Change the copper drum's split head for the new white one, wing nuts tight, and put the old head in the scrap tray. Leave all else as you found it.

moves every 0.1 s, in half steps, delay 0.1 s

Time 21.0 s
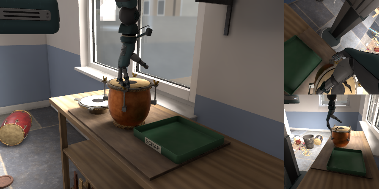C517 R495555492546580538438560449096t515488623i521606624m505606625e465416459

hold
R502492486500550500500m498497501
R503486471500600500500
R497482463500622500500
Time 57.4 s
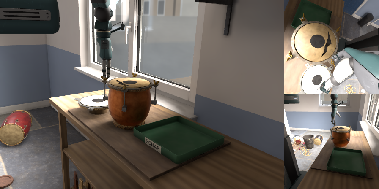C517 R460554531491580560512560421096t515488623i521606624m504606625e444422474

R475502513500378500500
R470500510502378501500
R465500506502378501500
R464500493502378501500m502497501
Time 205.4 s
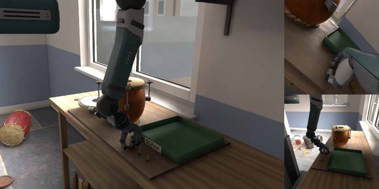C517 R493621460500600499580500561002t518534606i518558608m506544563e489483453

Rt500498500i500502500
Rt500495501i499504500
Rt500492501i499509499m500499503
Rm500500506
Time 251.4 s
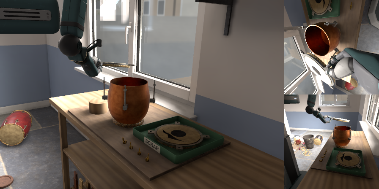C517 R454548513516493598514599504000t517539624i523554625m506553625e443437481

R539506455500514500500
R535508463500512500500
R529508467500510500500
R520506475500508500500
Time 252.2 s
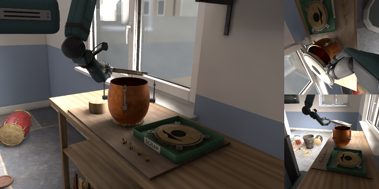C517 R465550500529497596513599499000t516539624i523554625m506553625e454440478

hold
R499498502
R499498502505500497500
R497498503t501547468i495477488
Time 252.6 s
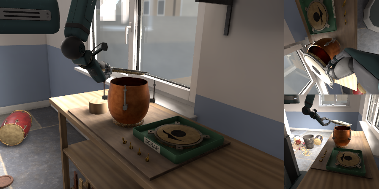C517 R465550500529496596513599500000t516539624i523554625m505553625e454440478

R497498503
R498498501502500499500
hold
R500498500i494479489
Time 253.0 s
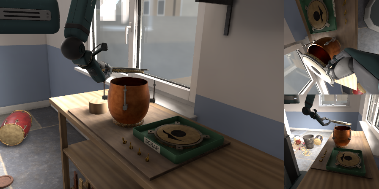C517 R465550500528496596514599500000t515539624i524553625m506554625e453441479

hold
hold
R498504499
R496510499
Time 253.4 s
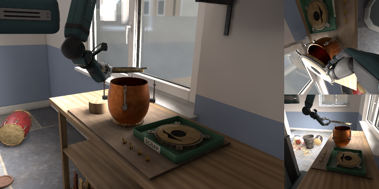C517 R465550500528496596514599500000t514539624i525553625m506554625e453441479

R496510499
R498506499
R500508500503500497500
R500510500
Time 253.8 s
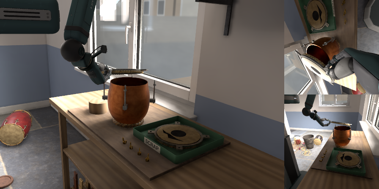C517 R464553500528496596513599500000t514539624i525553625m506554625e453444480

R500512500
R500512500
R500508500
R500502500504500499500
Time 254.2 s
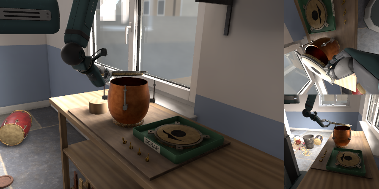C517 R464555500528496596514599500000t514539624i525553625m506554625e454446480

hold
hold
R508476500493502502500t502543473i495483492m499479488
R519458500484504505500t500537479i496486494m499483490
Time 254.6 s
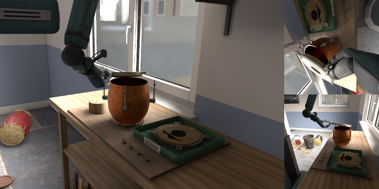C517 R464556500528495596514599501000t514539624i525553625m506554625e454447480

R530456497483508507500t498531484i497489495m499486492
R536470492490510505500t497525488i499490496m500489494
R540484491495510503500t497522490i498493497m499489495
R541494490500510500500t498519492m499489496
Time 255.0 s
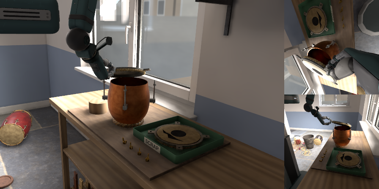C517 R469549500532508594508599489000t512539624i524554625m507555625e455430474

R539498489502512501500t499518493i499494498m499490496
R541498490502512501500t500516494i499495499
R540498491501510498500t501516494i499496499m499489495
R538502493501510498500t502515494
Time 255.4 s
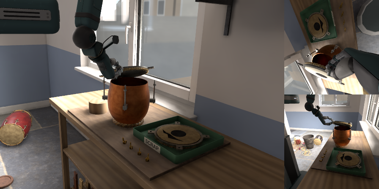C517 R479548498540509591507599487000t509539623i524553625m507556626e461428470

R524514491t503515494
R510528488
R501536490502502499500t503514495
R499536489t503514495
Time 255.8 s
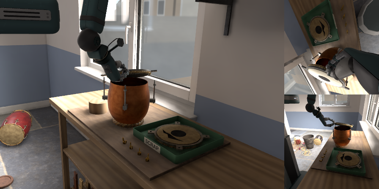C517 R483553496544509590507599487000t511540623i524554626m507556626e465434471

R500530492502502499500t503514495i499495498
R500526494t503514495
R499522496502500499500
R499518496
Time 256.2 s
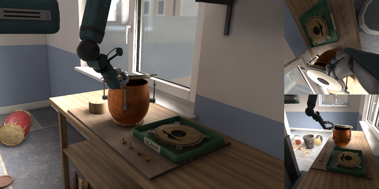C517 R483559495544507589507599488000t512540623i524554626m507555625e466442473

R501512498
R501508498t503514495m499491496
R501504498
hold
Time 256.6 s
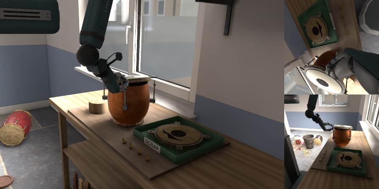C517 R483562494545506589508599489000t513540624i524555626m507555625e467445473

hold
hold
R504500499502502501500t504514495
R507500498
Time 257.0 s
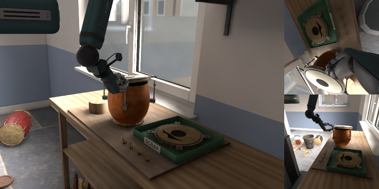C517 R483562494545506589508599489000t513540623i524554626m507555625e467445473

R509498499501502498500
R511498499
R508498500
Rt505514495i498494497
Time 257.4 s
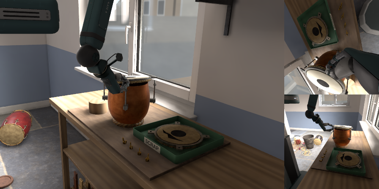C517 R484562494546506589508599489000t513540624i524555626m506554625e468445473

hold
hold
R505494504t502507498i499497499m500496498
R505490506t499500500i500499500m500501500
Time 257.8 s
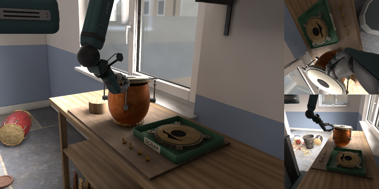C517 R484562494546506589508599489000t514540624i524555625m506554625e468445472

Rt499498500i500502500m500503500
R502492501t499496500i500503500m500504500
R500494494t500496500i500504500m500504500
R495498488t500497500
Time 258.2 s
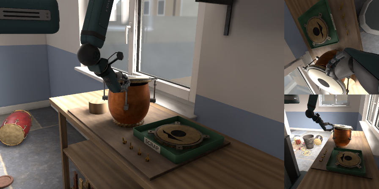C517 R484560494546506589508599489005t513537624i524558626m506557625e467443472

R492504485
R491508487500500500500i500499499
R494512492
R495516496
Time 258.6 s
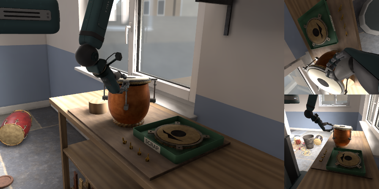C517 R483561492546506589508599489012t513535624i525562626m506561626e468446473

R497514497i500498499
R498512499i499497499m500498499
R498510499
R496510499
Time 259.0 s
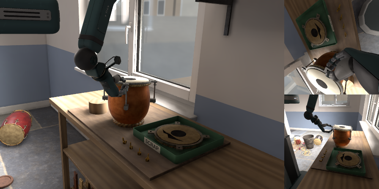C517 R483564491546506589508599489012t514535624i525562625m506561625e468449473

R495512496i500499500
R493514496500498500500t501499500i500501500m500501500
R493518496
R494520494i500501501
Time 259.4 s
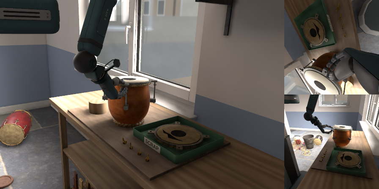C517 R481567491545506589508599490013t515531625i524560625m506560625e468453474

R491518483
R484512470t499507499
R475504451499502502500t499511498
R475496446t500505499
